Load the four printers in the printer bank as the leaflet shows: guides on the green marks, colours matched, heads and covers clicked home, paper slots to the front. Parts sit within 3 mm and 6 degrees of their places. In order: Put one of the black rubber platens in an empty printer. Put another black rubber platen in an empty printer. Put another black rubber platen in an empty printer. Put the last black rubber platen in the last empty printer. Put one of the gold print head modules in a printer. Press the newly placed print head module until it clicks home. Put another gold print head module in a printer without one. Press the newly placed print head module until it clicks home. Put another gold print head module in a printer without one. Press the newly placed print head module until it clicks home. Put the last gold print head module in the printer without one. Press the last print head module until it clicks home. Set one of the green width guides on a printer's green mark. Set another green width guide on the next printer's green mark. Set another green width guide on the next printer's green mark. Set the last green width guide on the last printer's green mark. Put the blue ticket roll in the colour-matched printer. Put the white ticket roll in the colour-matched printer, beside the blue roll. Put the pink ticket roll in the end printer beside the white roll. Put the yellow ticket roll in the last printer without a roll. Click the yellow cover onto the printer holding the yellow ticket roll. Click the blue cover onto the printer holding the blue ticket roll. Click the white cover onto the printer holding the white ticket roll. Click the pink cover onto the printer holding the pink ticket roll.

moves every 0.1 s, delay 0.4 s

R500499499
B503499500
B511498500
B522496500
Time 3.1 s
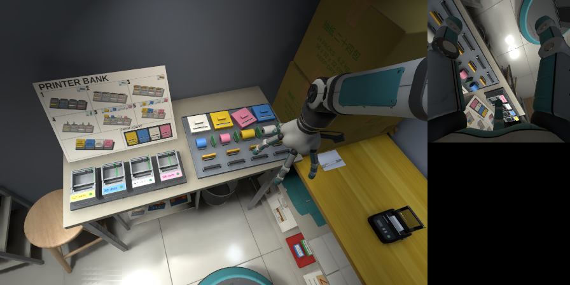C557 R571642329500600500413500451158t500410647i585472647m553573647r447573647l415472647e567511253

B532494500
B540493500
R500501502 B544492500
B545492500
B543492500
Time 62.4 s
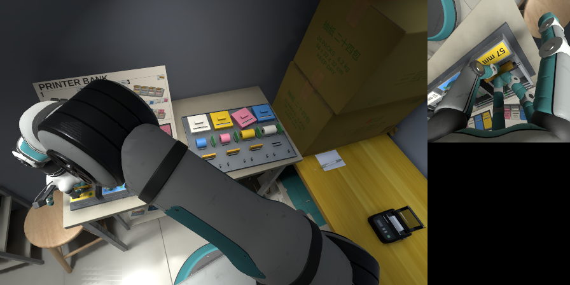C557 R411688316502600503470498595003t500490646i589471645m505507645r494507646l411472645e478557282

Rt500518488m490487489r510486489
R502499500t500502499m499499499r501498499
Rt500499500m500501500r499500500
Rr500501500
Rt500500499m500501500r499501500
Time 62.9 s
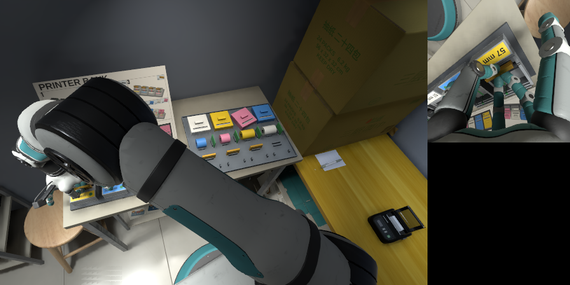C557 R411688316503600503470498595003t500490646i589471645m506507646r494507646l411472645e478556282

Rt500500499m500501500
Rt500497499i503499499m503504500r497504500l497499499
Rt500494499i513496492m503505500r496505500l489496494
Rt500493500i513496492m504506501l483494490
Rt500493501i513496492m503506501r497504501
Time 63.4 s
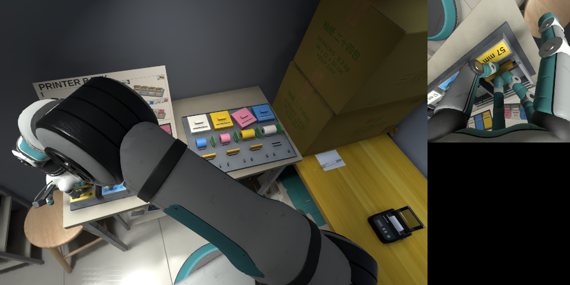C557 R411688316502600503470498595007t500487647i589471645m507509646r494509646l411472645e478556282

R501496499t500494502i512496491m503505502l490497493
R501491499t500496502i509497492l492497493
R502488498t500500501i506498494m501501501l493498494
R504489495499500502500t500503500m499499500
R505493493498500503500t500504500i503499498
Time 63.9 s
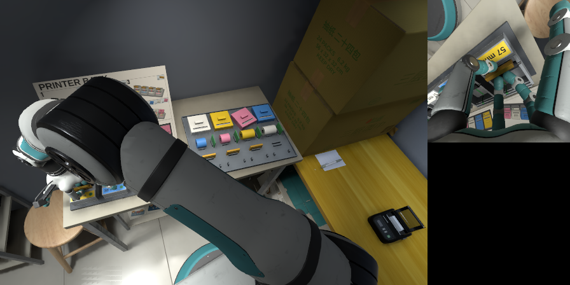C557 R411688316503600503470498595017t500483645i601468639m509512645r490513646l399467638e478556282

R505496492
R505500493
R503502496
R501503499
R501504500
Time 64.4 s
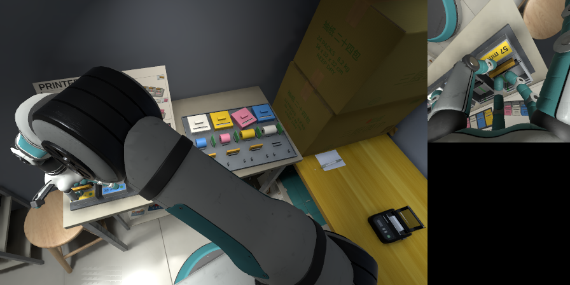C557 R412684314501600501470499595022t500480647i612464630m511516647r489514647l388464630e480551281

R501505500
R501505500r501502501
R501505499r502502501
R502503499m502501501
R502502499r502503501
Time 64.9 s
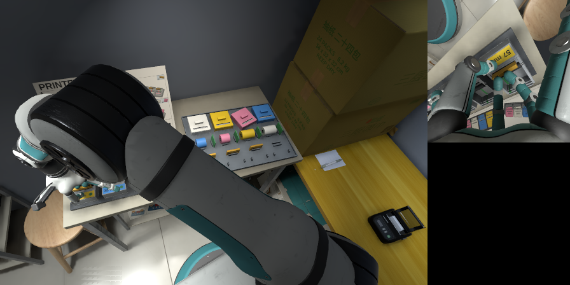C557 R413684313500600501470499595019t500482647i613463629m510514646r489513646l388464629e480551280

R502500499m503501501r502503501
R502496499
R501492499m503501501r502503501
R501491499m500501500r500501500
Rm499500500r499499500
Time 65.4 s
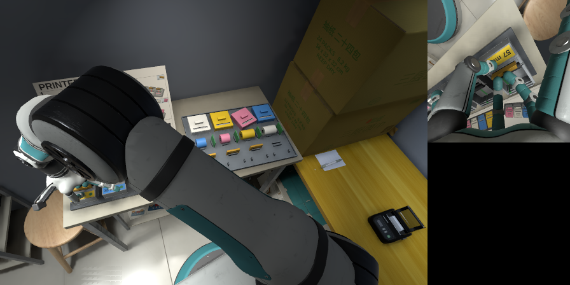C557 R413685313500600501470499595019t500482647i613463629m509514646r489513646l388464629e479551281

hold
hold
R504494501
R509490502
R521491506
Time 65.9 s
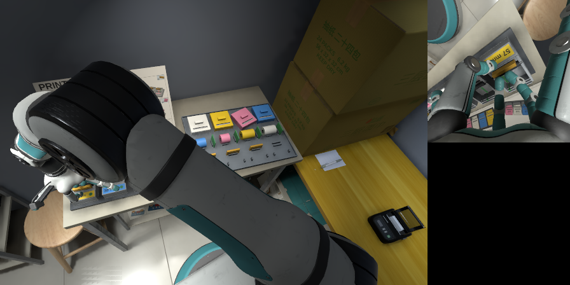C557 R413682312500600501470499595020t500482647i613463629m511515647r490515647l388464629e480549280

R534496511
R545499515
R551499517
R554498518
R554499518
R554499517500501499500
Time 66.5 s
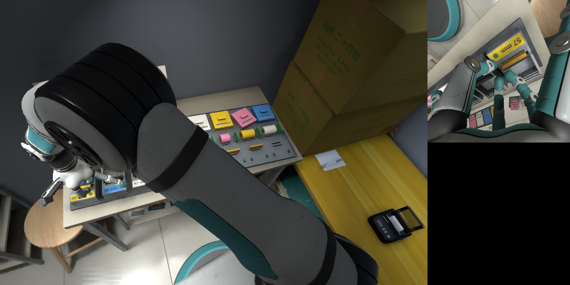C557 R421680316500600501470499595020t500482647i613463629m511515647r490515647l388464629e485544282

R554499517
R554499518
R554499518
R555499518
R554499518
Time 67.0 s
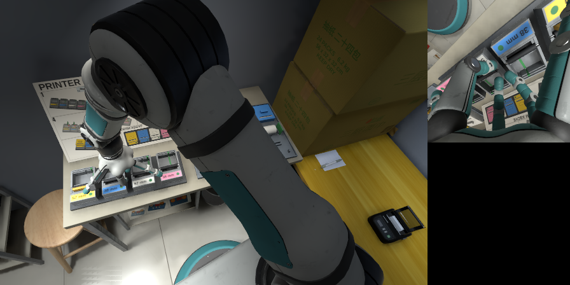C557 R449680326500600500470500596020t500482647i613463629m511515647r490515647l388464629e497535289

R554499517
R554499517
R554499518
R554500518
R554499518
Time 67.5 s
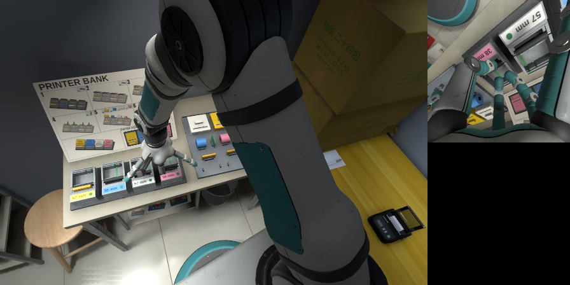C557 R474680336500600500471500596020t500482647i613463629m511515647r490515647l388464629e510529297

R555499518
R554499518501501500500
R554499518
R554499518
R554500518500500499500
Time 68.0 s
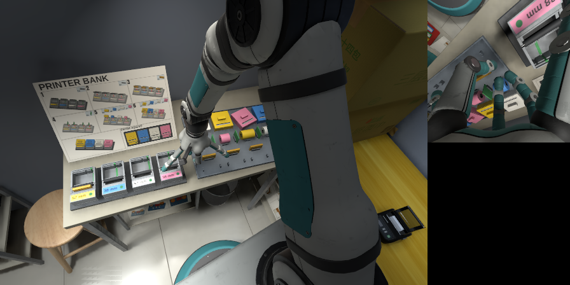C557 R506680348500600500471500596020t500482647i613463629m511515647r490515647l388464629e526527304

R554500517
R553499517
R553501517
R552503517
R545507515
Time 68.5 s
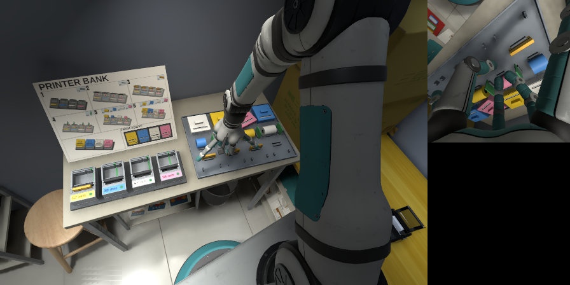C557 R534680359499600501471499596020t500482647i613463629m511515647r490515647l388464629e542528310

R536510512
R523512507
R512511503
R504507500
hold
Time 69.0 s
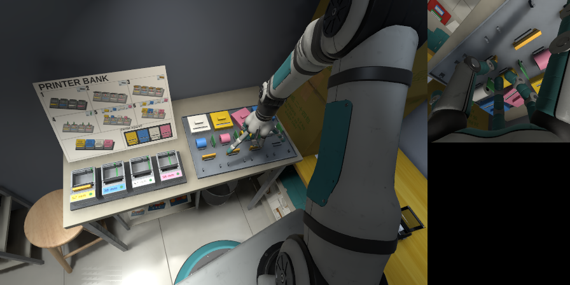C557 R561681370499600500471499596020t500482647i613463629m511515647r490515647l388464629e557533314

hold
hold
hold
hold
R499499499
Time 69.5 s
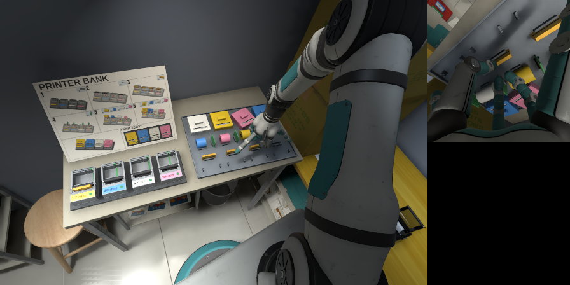C557 R568686372500600500471499596020t500482647i613463629m511515647r490515647l388464629e561538317

R498499498
hold
R500499499
hold
R500500499500501500500
R500505499
R499511499500501500500
R499515500
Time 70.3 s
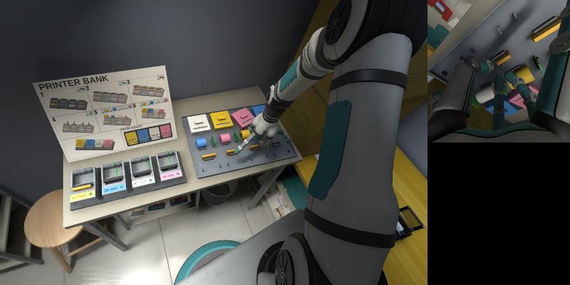C557 R568686372500600501471499596020t500482647i613463629m511515647r490515647l388464629e561537317

R500515499
R500511499
R500507499
hold
hold
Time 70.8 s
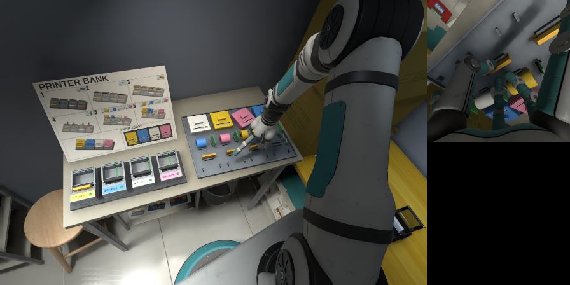C557 R567692372500600500473500596020t500482647i613463629m511515647r490515647l388464629e561541320

Rt500502500m499499500r501498500
Rt500505500m497496500r503496500
R500500499t500505500r503495500
Rt500505500m497496500r503495500
Rt500505500m496495500r503495500
Rt500505500r504495500
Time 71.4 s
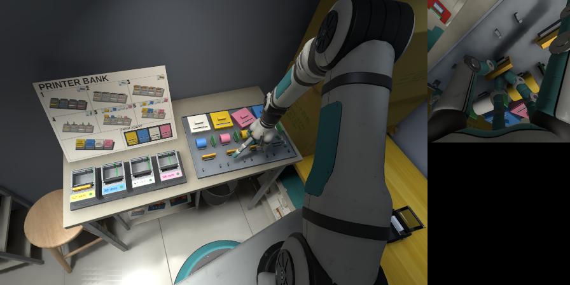C557 R567694372500600500473500596020t500482647i613463629m511515647r490515647l388464629e561543321

Rt500500499m496495499r501499499
Rt500513492i498500501m493490493r508489492l502500502
Rt500525482i496501504m487482484r514481483l504501504
Rt500533473i494502505m483477476r518475476l506502505
Rt500531474i494502505m483477478r518476477l506502505
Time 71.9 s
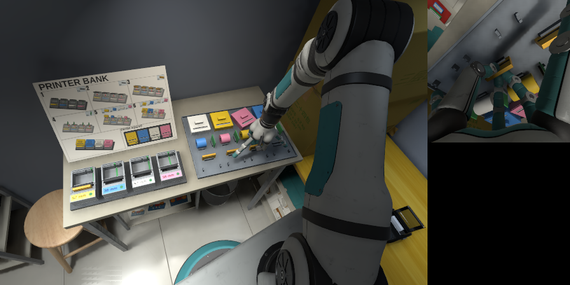C557 R567695372500600501473500596008t500489648i613463629m507510648r493510648l388464629e561543321

Ri494502505r517476478l506502505
Rt500530475i494502505l506502505
Ri494502504l506502504
Rt500530476i494502504l506502504
Ri494502504l506502504
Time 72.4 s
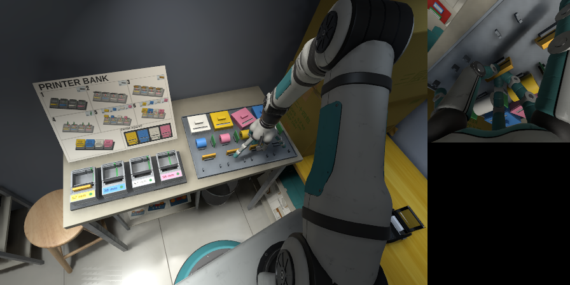C557 R567695372500600500473500596003t500491646i607465634m506508646r494508646l393465634e561543321

Ri493502504l507502504
R500498499
R500492499
R499485499i496501502r516475478l503501502
R494476497
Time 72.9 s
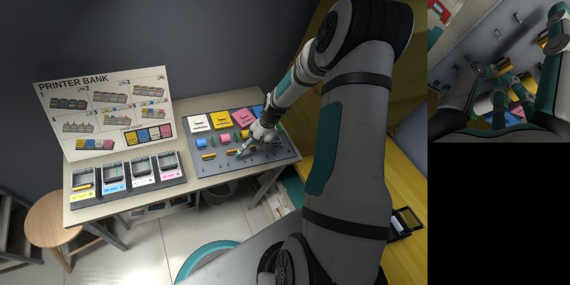C557 R567695372500600500473500596003t500491646i599468640m506508646r494508647l401468640e561543321

R486471494i496501502l503501501
R471472489l501500500
R458477485
R451484483l501501500
R450490483
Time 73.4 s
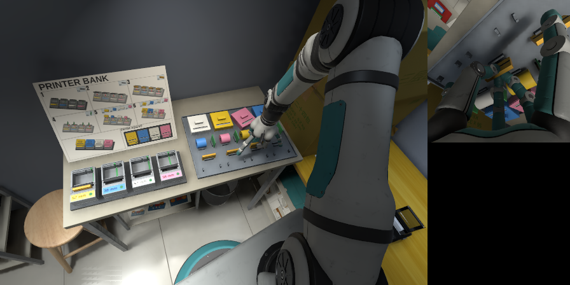C557 R567691372500600501473499596003t500491646i592470644m506508646r494508647l408470644e560539319

R449495483499499500500
R449497482
R449498482
R449498482
R449499483
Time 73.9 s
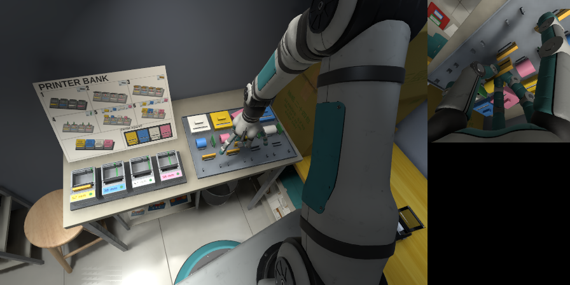C557 R545679364501600501473499596003t500491646i589471645m505508646r494508647l411471645e548529311

R449499483
R449499482
R449499482m485476478r515475478
R450500483499499501500
R450500483
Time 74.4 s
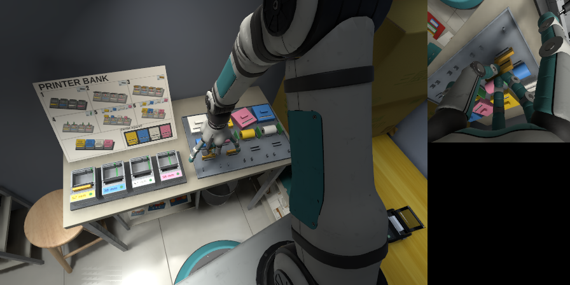C557 R517678354501600500472500596003t500491646i589471645m505508646r494508647l411471645e532526306

R450499483
R450498483
R450499483
R450499483
R450499483
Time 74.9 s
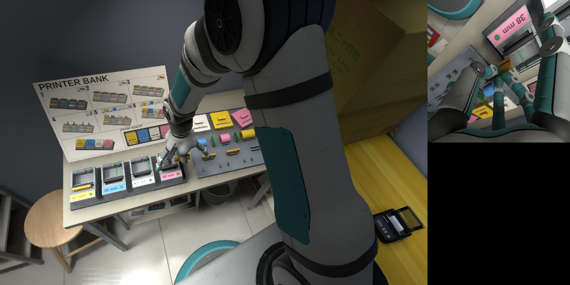C557 R489678343501600499471501596003t500491646i589471645m506508646r494508646l411471645e517528300

R450499483
R450500483
R452500484
R458502486499499501500
R466505488
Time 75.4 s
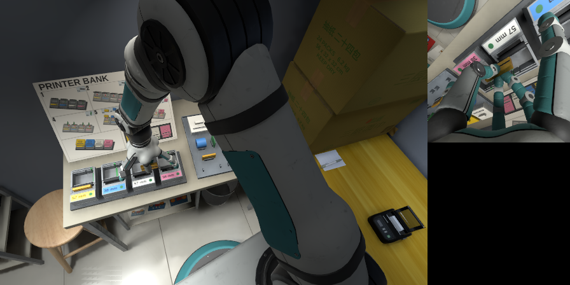C557 R464678334501600500471501596003t500491646i589471645m506508646r494508646l411471645e503532293

R478507492
R489507495
R496505498
hold
hold
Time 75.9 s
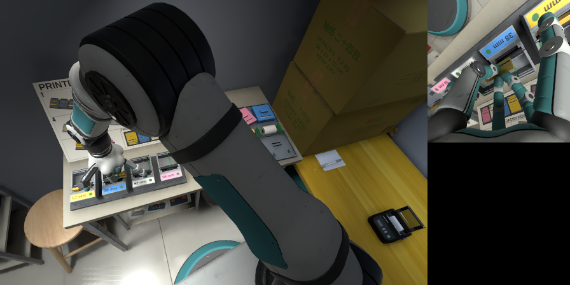C557 R439679325501600499471501596003t500491646i589471645m506508646r494508646l411471645e492539288

hold
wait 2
R503498500
hold
hold
R502499500r514474478
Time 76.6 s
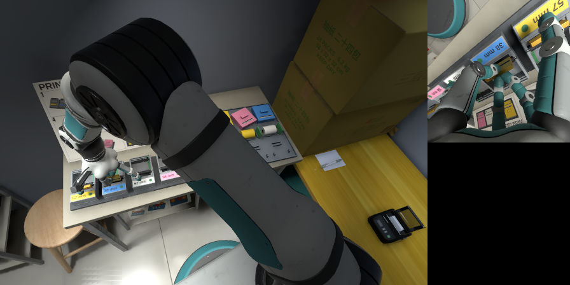C557 R434682323501600499470501596003t500491646i589471645m506508646r494508646l411471645e489542287

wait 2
R501502499502500500500
R501505499503500500500
R501506499502500500500
R501505499
R501505499
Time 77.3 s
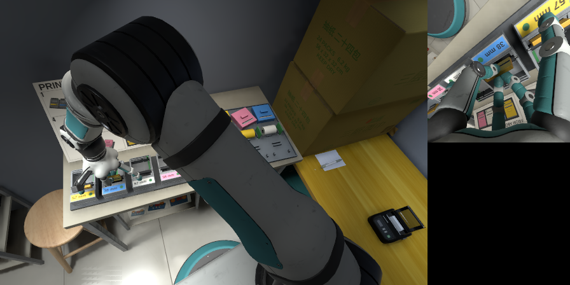C557 R434682324501600499470501596003t500491646i589471645m506508646r494508646l411471645e490541288

R501504500
R501505500
R502506499
R502508499
R502509499
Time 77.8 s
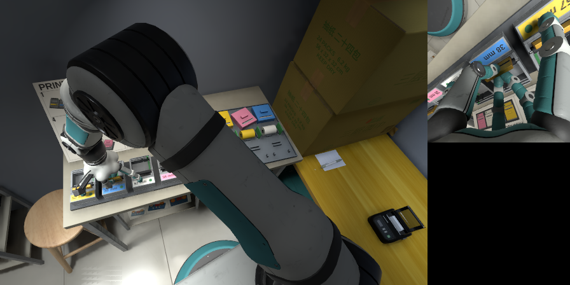C557 R434685323501600501470499595003t500491646i589471645m506508646r494508646l411471645e488543287

R502510499
R502510499t500530475m484477479r518477478
R502511498
R502512498
hold
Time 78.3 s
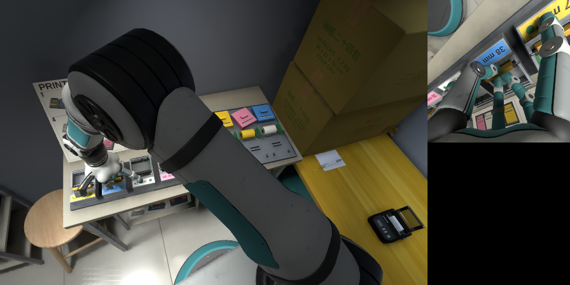C557 R434688323500600502470499595003t500490646i589471645m505508646r494507646l411471645e487545288

hold
R502508499
R502504499
R502501500
R502499500
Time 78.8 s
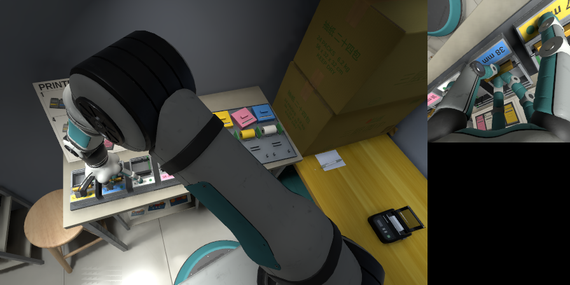C557 R434688323500600502470498596003t500490646i589471645m505507646r494507646l411471645e487545288

hold
R502499500
hold
hold
Rt500520486m489486488r511485488
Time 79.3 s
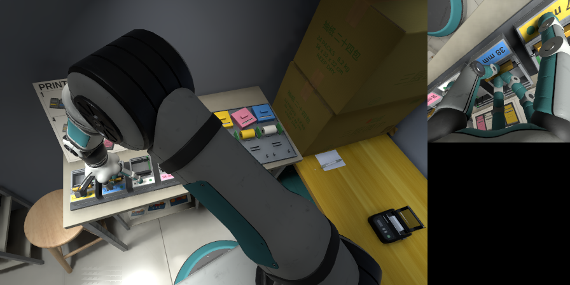C557 R434688323501600502470499595003t500490646i589471645m506507646r494507646l411471645e487545288

Rt500504498m498497498r502497498
Rt500499500m500501500r500501500
hold
Rt500500499m500500499r500500499
Rt500500499m500501499r499500499
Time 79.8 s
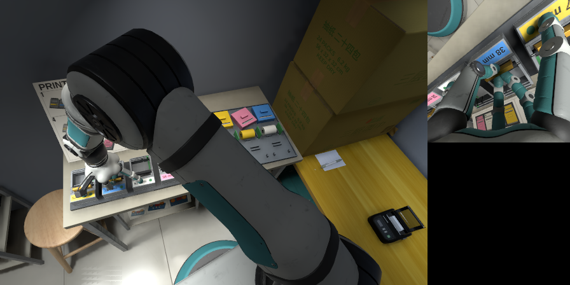C557 R434688323501600501470499596003t500490646i589471645m506507646r494507646l411471645e488545288

Rt500497499i502500499m502503500r497503500l498499499
R501499499t500494499i512497494m503505500r496505500l489496494
Ri513496492m503505501r497505501l484495491
Rt500495501i513496492r498504501l487495492
R501497500t500496502l488496491
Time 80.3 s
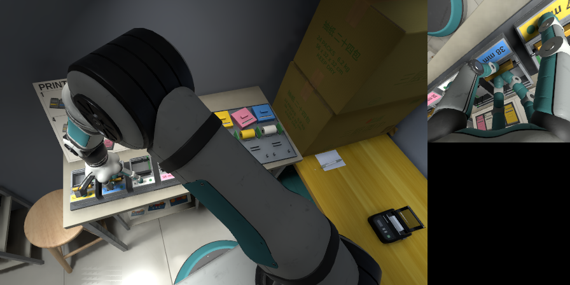C557 R434688323501600501470499596008t500487647i589471645m507509646r493509646l411471645e488545288

R501492500i506498495l491497493
R502489498t500500501i510497491l493498494
R503490495t500502500i509497492
R503493492499500501500i509497492l499500499
R503496491l496499496
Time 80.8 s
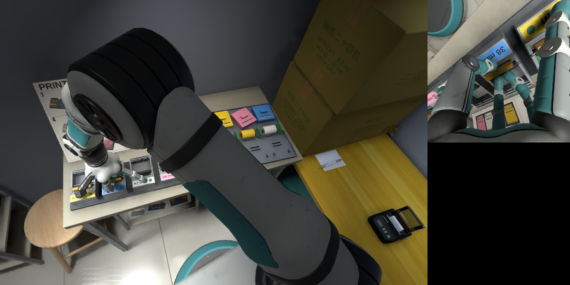C557 R434687323501600501470499595020t500481646i603467638m510514646r490514646l395466636e488545288

R503500493t500501500l496499496
R502502496i501500499
R501503499l497499497
R501503500l498499498
R502504500
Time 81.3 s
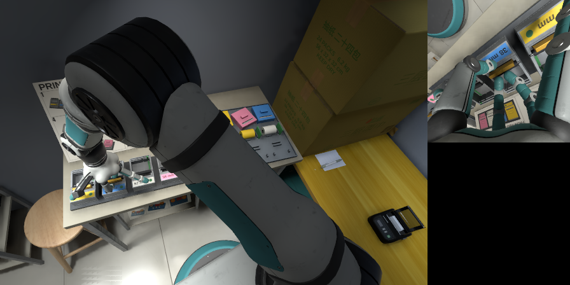C557 R435684321500600501470499596020t500481647i612464630m510514646r490514646l390464632e489541286

R502505499l497499497
R501505499m501502501
Rr500502502
R502502499r500503502l498499498
R502500499m502503502
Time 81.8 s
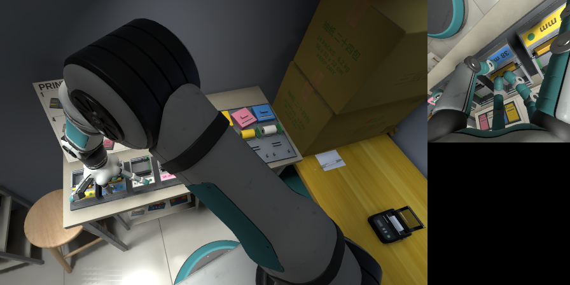C557 R435684320500600501470499596018t500482647i613464629m510513646r490513646l389464631e489541286

R502497499r500503502
R502493499m502503502
R501491499m500501501
Rm499499499r500499499
R502497500
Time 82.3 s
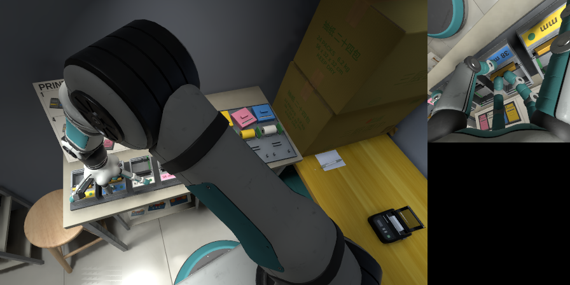C557 R435685320500600501470499596019t500482647i613464629m510514646r490514646l388463630e489541286

R502499500
hold
R502497500
R504493501
R511491503
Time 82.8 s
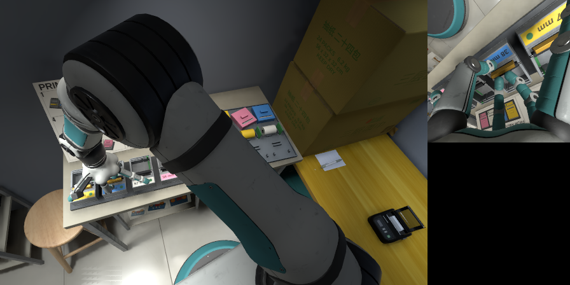C557 R435682320500600501470499595021t500482647i613464629m511515647r490515647l387463629e490540285

R524494508
R536497513
R547499517
R552499519
R553499519
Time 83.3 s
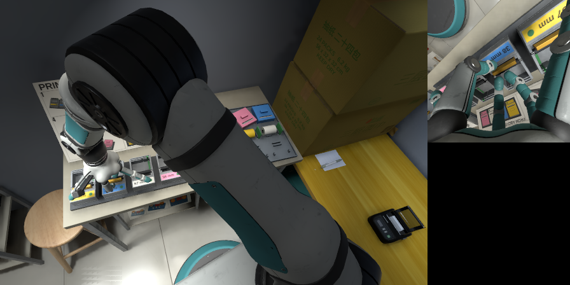C557 R437680321500600500470500596020t500482647i613464629m510515646r490515647l387463629e491538285

R553499519500501499500
R553499519
R553499519
R554499519
R554499519
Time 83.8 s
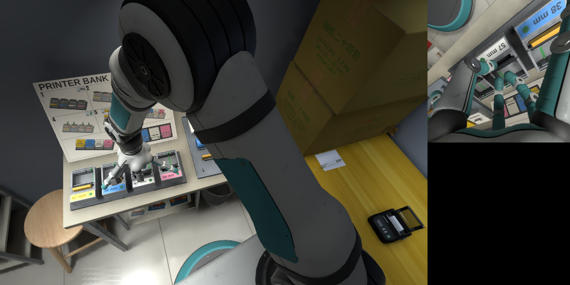C557 R461680331499600500470500595020t500482647i613464629m510515646r490515647l387463629e503532292

R553499519
R553499519
R553499520
R553499519
R553500519
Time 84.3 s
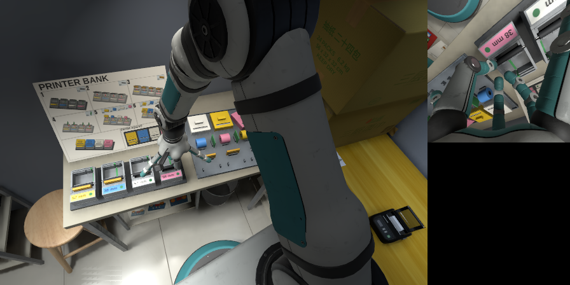C557 R486680341500600500471500596020t500482647i613464629m510515646r490515647l387463629e517528300

R553500519501501500500
R553501519
R550504518
R542508515500500499500
R532511511
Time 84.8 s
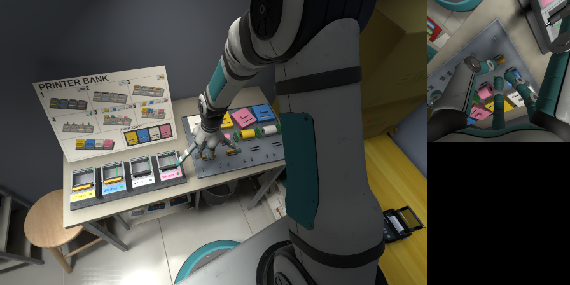C557 R517680354500600500471500596020t500482647i613464629m510515646r490515647l387463629e532528307

R519512506
R509510503
R503506500
hold
hold
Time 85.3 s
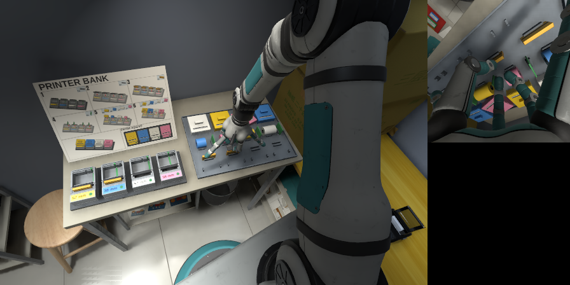C557 R540683364499600500472500596020t500482647i613464629m510515646r490515647l387463629e546532313

hold
hold
R500499499
R499499499
hold
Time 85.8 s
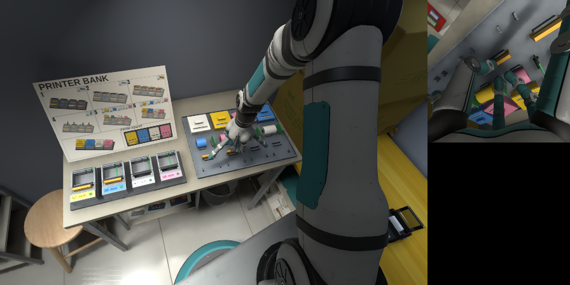C557 R543686365500600501472499596020t500482647i613464629m510515646r490515647l387463629e547534315

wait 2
R501505498
R501512498500501500500
R500516499
R500515500
R500511499
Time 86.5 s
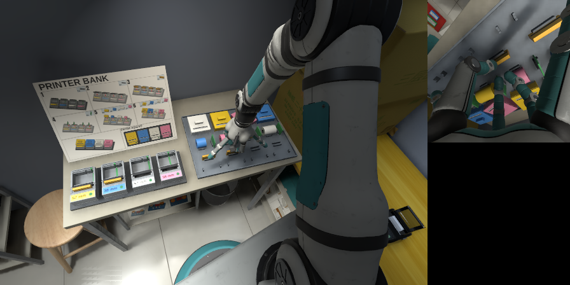C557 R542686365500600501472499596020t500482647i613464629m510515646r490515647l387463629e546534315

R501507499500500500500t500502500m499499500r501498500
Rt500506500m497496500r503496500
R500501499r503496500
R500500499t500506500m497496500r503495500
Rt500506500m497496500r503495500
